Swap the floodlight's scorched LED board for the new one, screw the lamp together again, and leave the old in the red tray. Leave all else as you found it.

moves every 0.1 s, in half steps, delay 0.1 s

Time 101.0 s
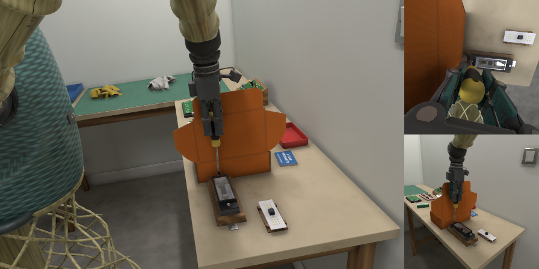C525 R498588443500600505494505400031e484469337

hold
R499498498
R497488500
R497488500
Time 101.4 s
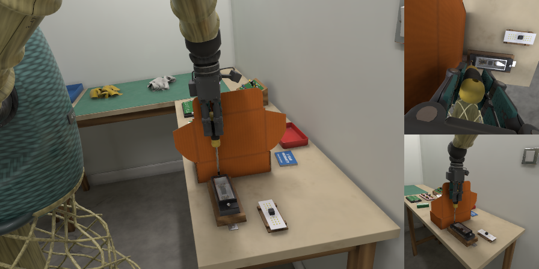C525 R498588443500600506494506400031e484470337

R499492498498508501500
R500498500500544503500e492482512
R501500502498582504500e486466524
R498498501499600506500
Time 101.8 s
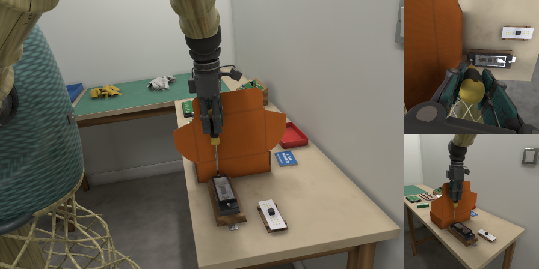C525 R498586443499600505480505402031e483467337

R498498501499602506500
R498498501499604506500e475450543
R500498503498604507500
R501498502498604507500e471450551
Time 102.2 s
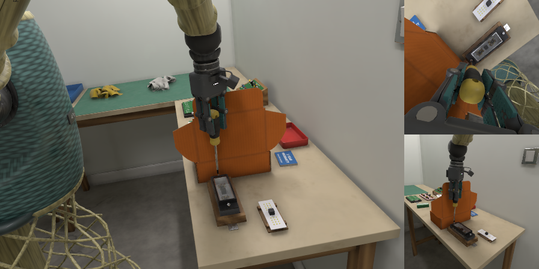C525 R498586443499600505411502454031e476454348

R500498500499604506500
R498498501499602506500
R498498501498602507500e463450565
R500498500497604505500
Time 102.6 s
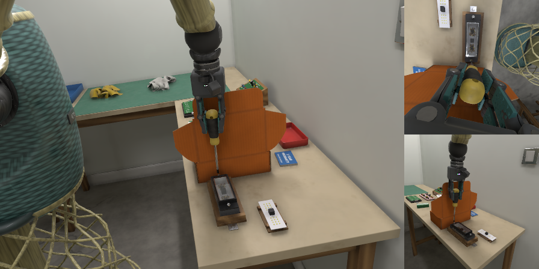C525 R498586443499600506402498521031e470445358

R500498500498602504500e459456571
R498498501499602506500
R498500501499602506500
R501500502498604507500
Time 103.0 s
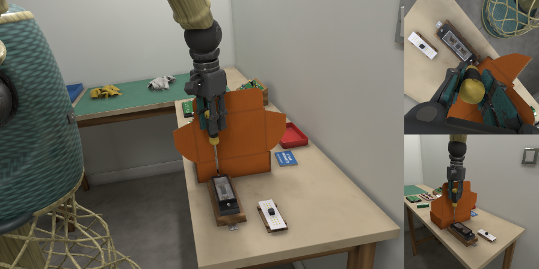C525 R498586443499600505447495585031e462435373

R500498503498604507500
R500498500499602506500e459478568
R499498498498602504500
R500498500499602506500e462486568
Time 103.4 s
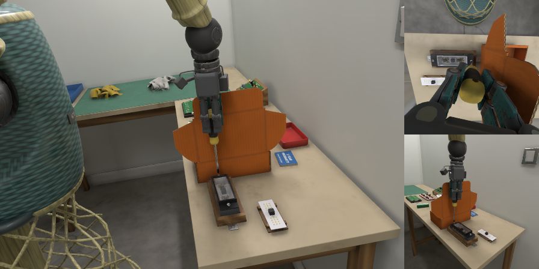C525 R498586444499600505524495597031e452429390

R500498503499602506500
R500500500498602507500e467494567
R500498500498602507500
R500498500498604504500
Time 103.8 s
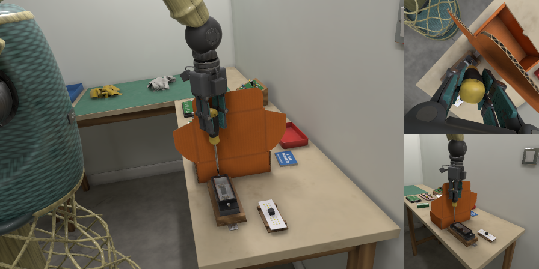C525 R498586444499600505586498551031e444427406

R500498500498596504500
R498498501500564503500e480502539
R500500500501530502500
R500502497500512500500
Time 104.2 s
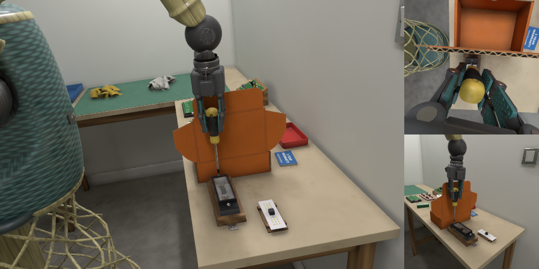C525 R498585444499600505599501486031e437427419

hold
R500498503
hold
hold
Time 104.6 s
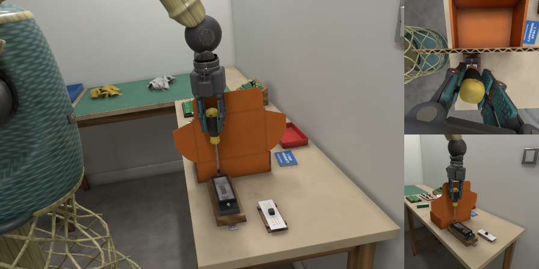C525 R498585444500600505598501480031e436427420

hold
R498502501
R498504501
R498510501
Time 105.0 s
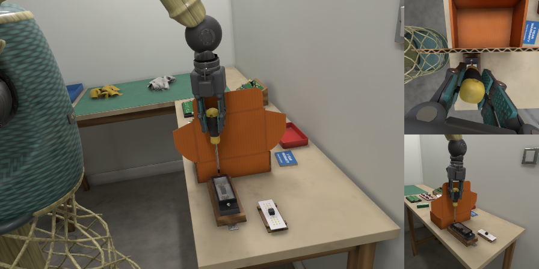C525 R498586444500600505598501481031e437427420

R498514501501498502500
R498510501500486500500
R500502500502470499500
R497502500500440497500
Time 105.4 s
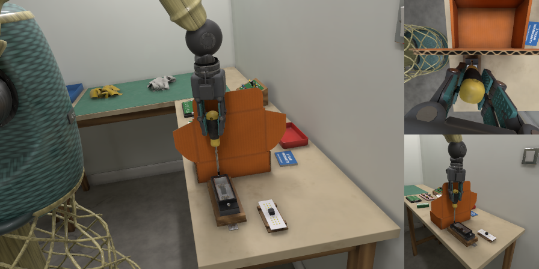C525 R498587444500600505599501488031e439428418

R497504500502412496500
R499504498502400496500
R499504498502396496500e545506421
R499504498502396496500
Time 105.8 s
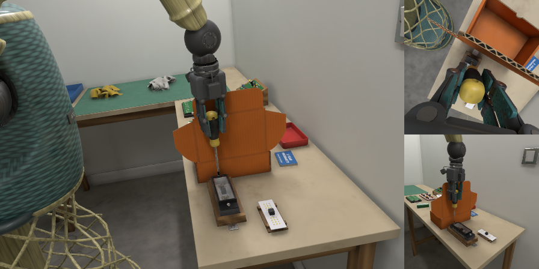C525 R498588444500600504591498542031e443427410

R497504500503398498500
R497504500502398496500
R499506498502398496500e545520421
R499506498502396496500
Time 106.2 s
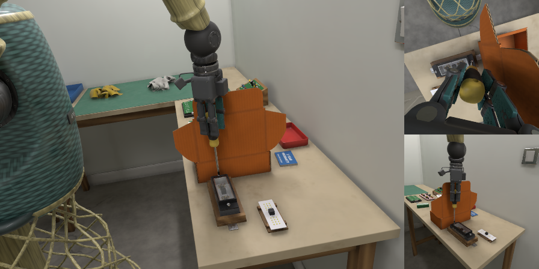C525 R498588443500600505534496594031e451429394

R500506497502396496500
R499506498502398496500e551536416
R500506500502398496500
R500506500502398496500
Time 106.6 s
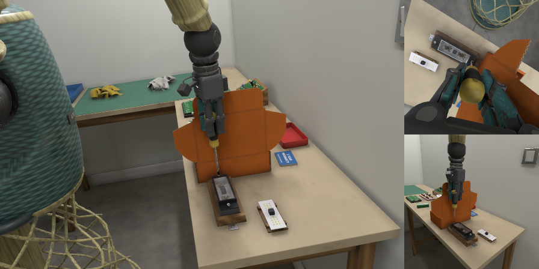C525 R498588443500600504457496590031e460434378

R500506500502396496500
R500506500502396496500e549556420
R500506500502398496500
R502506499503398498500
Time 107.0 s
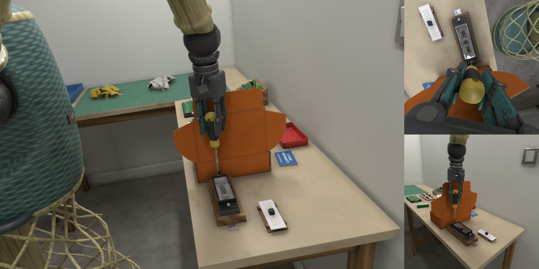C525 R498588443501600504406499534031e469443362

R500506500503398498500e544566430
R498506501502396496500
R498508501500396497500e536564446
R500508500500398497500e534564450
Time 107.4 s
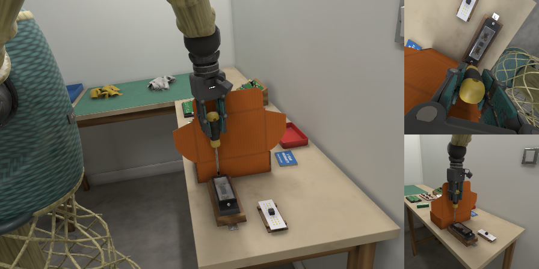C525 R498588443501600505410503457031e477454349

R499508498502398499500e531560455
R499508498500398497500e527554460
R497508500500398497500e525554467
R498508501500398497500e523550471
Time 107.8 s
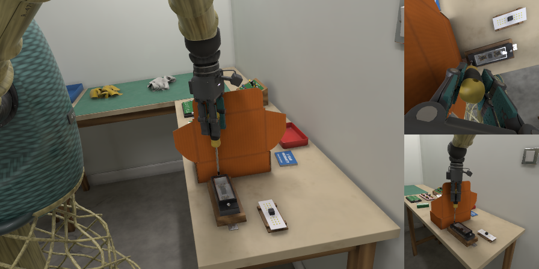C525 R498588443501600505466505406031e483466339

R498508501499396496500e523548477
R497508500499396496500e519546479
R499508498499404496500e515540480
R499508498499440498500e511528488
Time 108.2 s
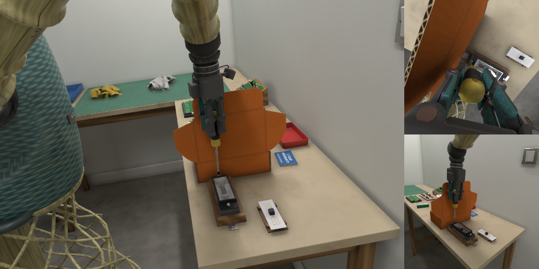C525 R498588444500600506542505409031e487475334

hold
hold
hold
R499502498
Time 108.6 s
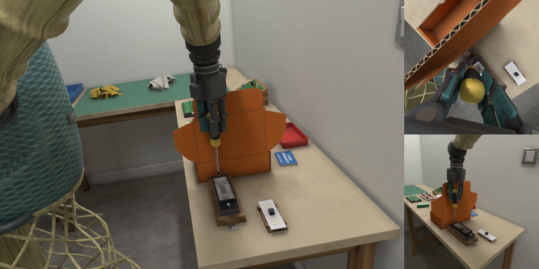C525 R498588444500600506564504424031e488478332

R499498498
R499492498
R499486498498498501500
R499474498
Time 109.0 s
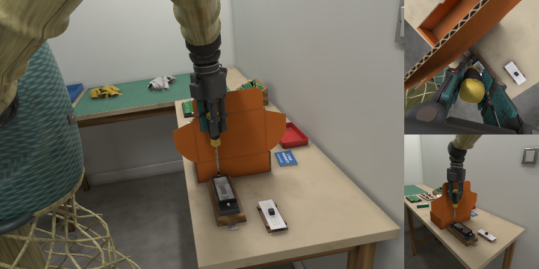C525 R498587443500600506564505423031e487478332

R504466499500504500500
R525466490500520497500
R548472483503538495500
R566486481504554492500e485488484
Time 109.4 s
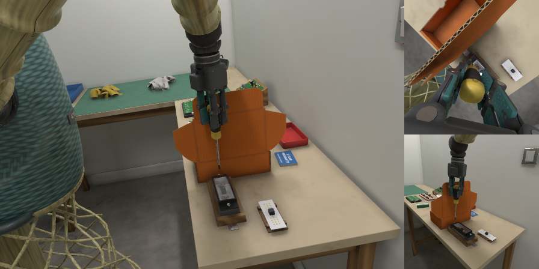C525 R500581442500600505560504420031e484475330

R576502480501562489500e492486503
R579506484499564486500e496476524
R578506486496566485500e499470537
R578506482495566484500e499470544
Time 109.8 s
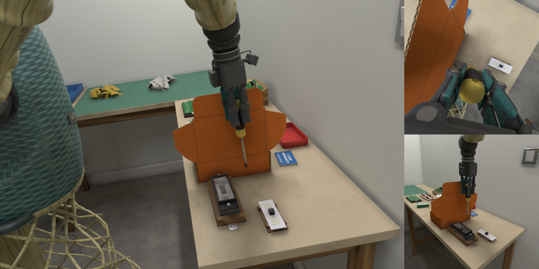C525 R516580438510599505519503402031e482471330

R579506478495564484500e502474544
R581506474496564485500
R580508472494566487500
R577508472492566486500e512486560
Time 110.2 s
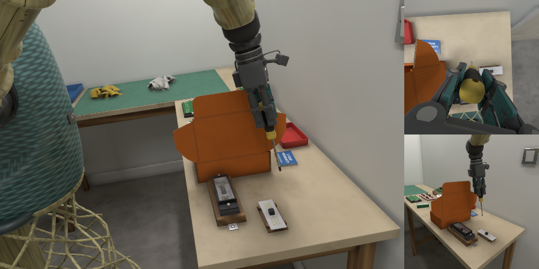C525 R534581433521598494470500405031e483466339

R579506474489564486500e517492563
R579508471487564487500e522498569
R579508471488566489500e524506573
R580508472487566490500e527516573
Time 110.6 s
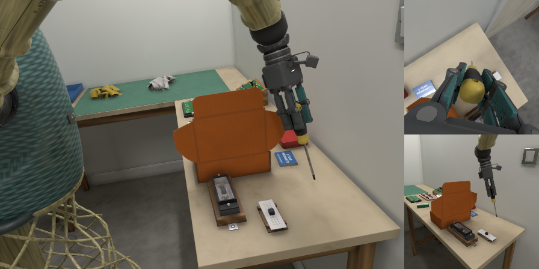C525 R551583426522594476428499431031e486465352

R577510472485564491500e531526575
R571526474485558494500e537540573
R559544478486550496500e541554565
R536556487492530496500
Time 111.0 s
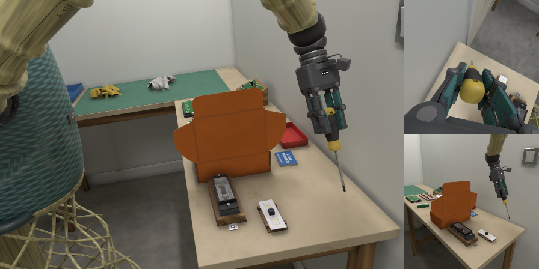C525 R568586420511590458404499473031e493471368

R512560498496510498506
R498554501
R497548502502500499500
R498540514506500501500e512526496
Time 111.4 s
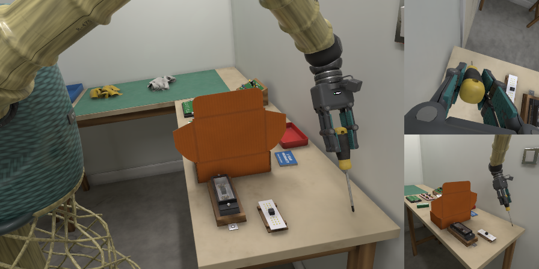C525 R573598418506588453401500486031e499480375

R495538527511500501500
R493536536517500502500
R492536542521500504500
R494538543524500504500
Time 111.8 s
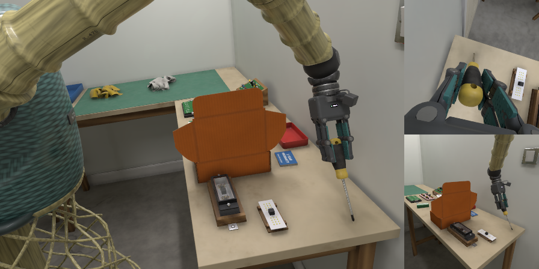C525 R572608425505592461401500486031e502487374

R495542539525500503500
R496548534525500503500e514540469
R496550531525500503500e514544466
R495552527525500503500e514546466
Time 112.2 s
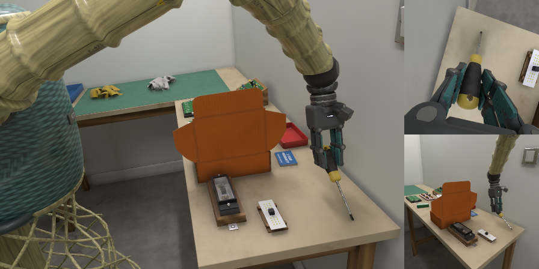C525 R571616432503597476401500486031e505493371

R496552524522500503500e511546466
R496554518521500501500
R498554514520500502500
R499542511514500502500
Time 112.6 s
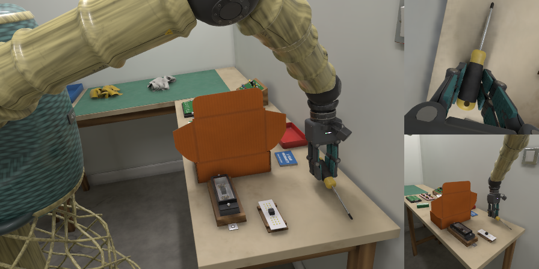C525 R570628438501600492401500486031e507503365

R498530507511500501500
R498516504
R498504501503500500519
hold
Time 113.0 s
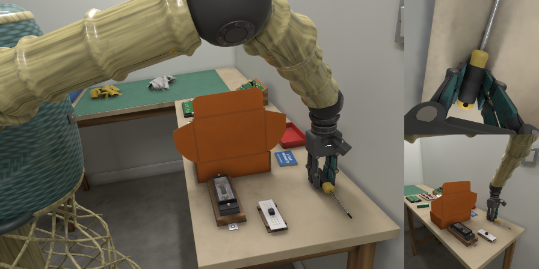C525 R570636439500600499401500486031e509509363

hold
hold
hold
hold
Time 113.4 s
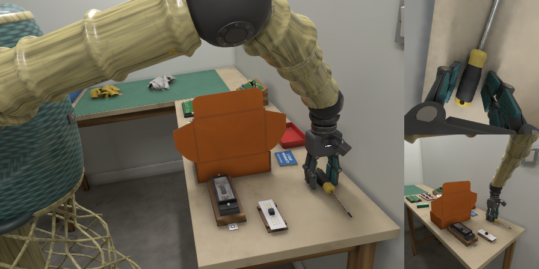C525 R570635439500600500401500486050e509509362

R500488500
R500472500
R498444501e490472485
R493426501
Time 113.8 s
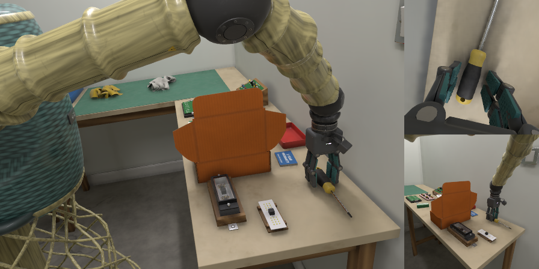C525 R570633439500600500401500486050e508507362

R467424493
R433440487500500500520
R410464482e470446455
R395488481
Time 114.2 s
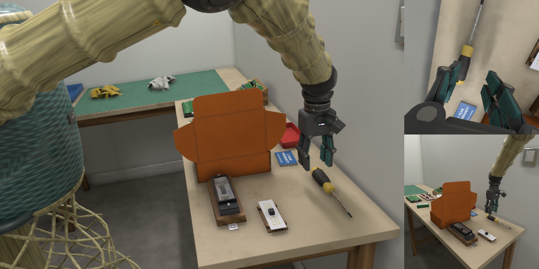C525 R563618438500600500401500486050e503494356

R390500477
R387500480e472458468
R387498480e474464470
R389500479e474464477
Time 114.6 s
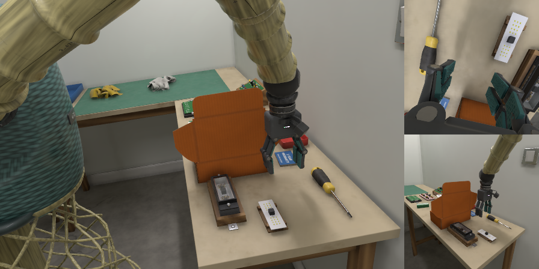C525 R539616433501600500401501486070e497484348

R390500480e474464480
R391500479
R398498481500500503500
R412498483e483476491
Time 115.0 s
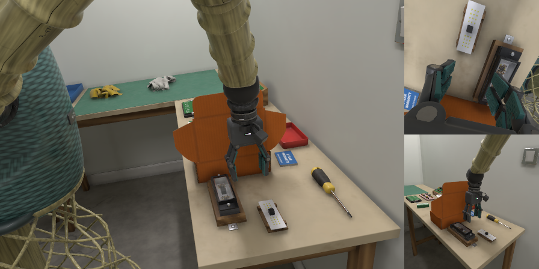C525 R515616428501600500401501486070e490475344

R437500488
R464502493
R483502498
hold
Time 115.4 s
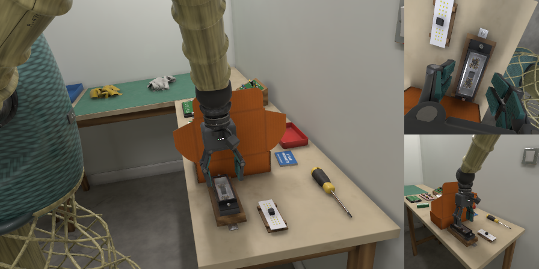C525 R501615425500600500401500486070e487471343

hold
hold
R501506504500500500492
R501516507
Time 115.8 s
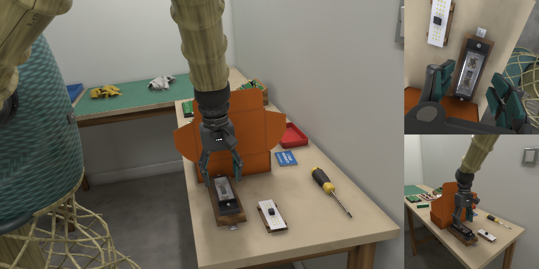C525 R500616425500600500401500486070e487471343

R500526513
R500534516
R502532512
R501526504e515520509
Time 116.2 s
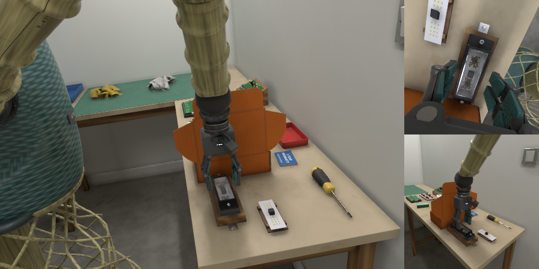C525 R500621427500600500401500486062e491473348

R498520501e510516503
R498514501
hold
R498500501500502500500
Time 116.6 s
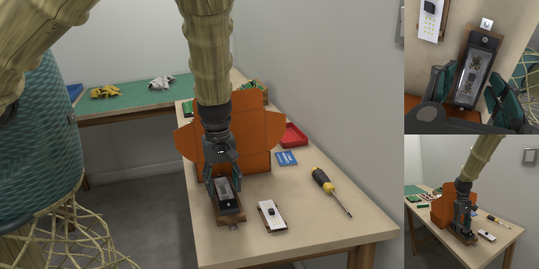C525 R500626428500600500401500486062e493476350

R499500498500502500481
hold
hold
hold
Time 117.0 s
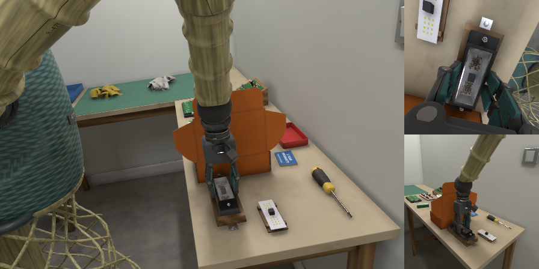C525 R500626428500600500401500487047e493476350

hold
R500500500500500500495
hold
hold
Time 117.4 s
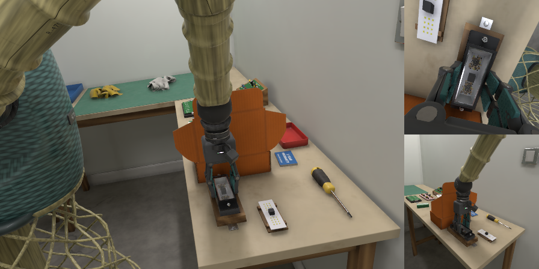C525 R500626428500600500401500487047e493476350

R500494500
R500488500
R500486503
R500488503
R500492500
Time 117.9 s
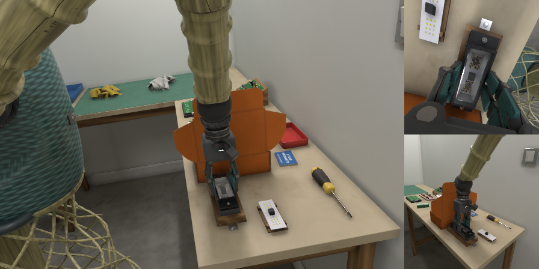C525 R500624428500600500401500487047e492475350

hold
hold
hold
R500488503
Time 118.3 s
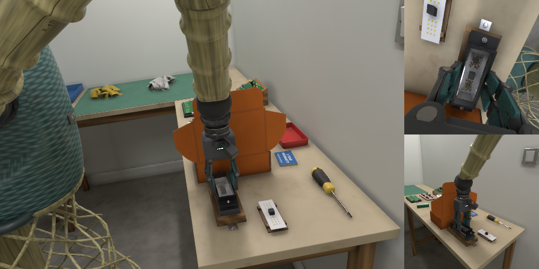C525 R500623428500600500401500487047e492475349

R501474502
R518462504
R541456506e489496473
R571472510e504514479
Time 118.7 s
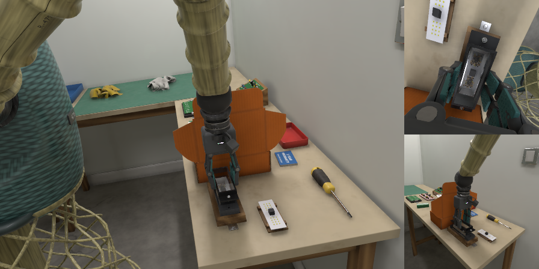C525 R502618428500600500401500487047e490472348

R595496514e519530498
R608506517e525538509
R606506518e526538513
R605506516500498497500e526538517
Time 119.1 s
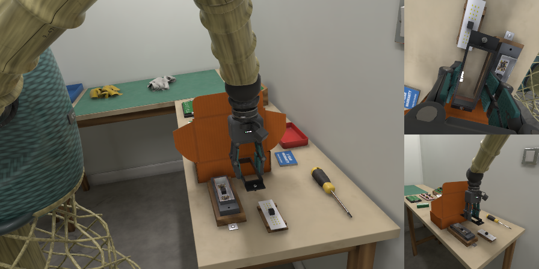C525 R521615431499600500401499487047e493478346

R599514516e527542522
R574538513e528546526
R546558507e527546524
R521564504e523542523
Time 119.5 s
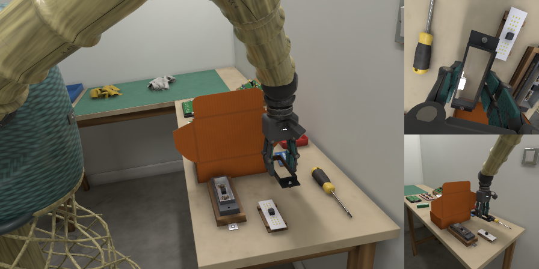C525 R542620435499600500401499486047e499488350

R506560501
R498546501
R497528500
R498518501
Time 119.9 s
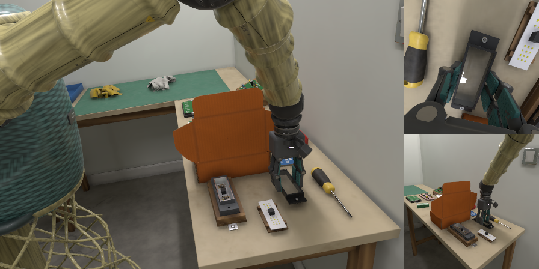C525 R545632435500600500401500486047e503496354

R498514501
R500510500
R500504500500500500513
hold
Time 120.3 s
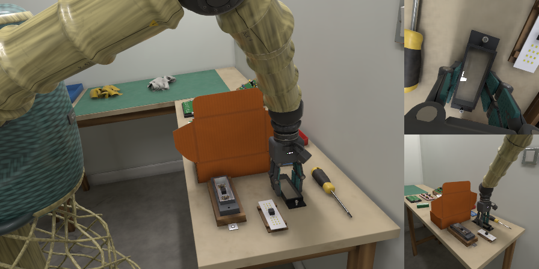C525 R545635435500600500401500486047e504497355

hold
hold
hold
hold
R500486500
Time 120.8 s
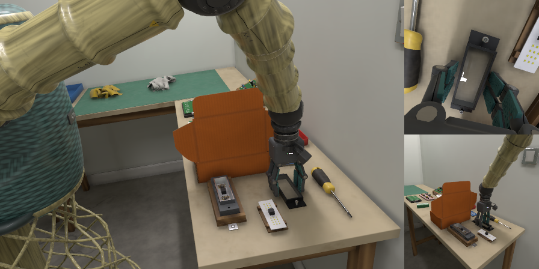C525 R544636435500600500401500486060e504497355

R500470500
R498446501e487474480
R493428498e480464475
R469426494e472450471
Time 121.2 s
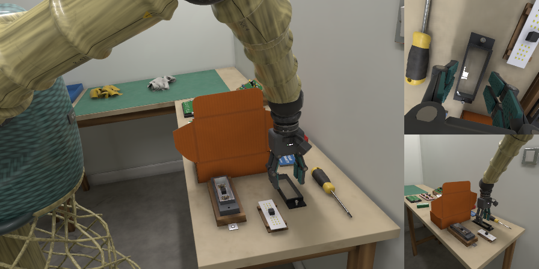C525 R544627435500600500401500486060e502494353

R439436487e465444469
R414462481e466448470
R399486478e471458477
R393498478e474462483
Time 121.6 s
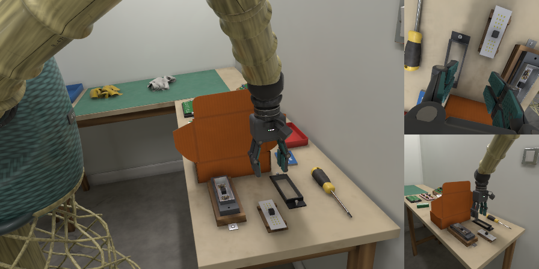C525 R530616432501600500401501486060e495482347

R393500478e475464484
R403498480e479470489
R417498482500502503500e481474492
R440500486e486484496
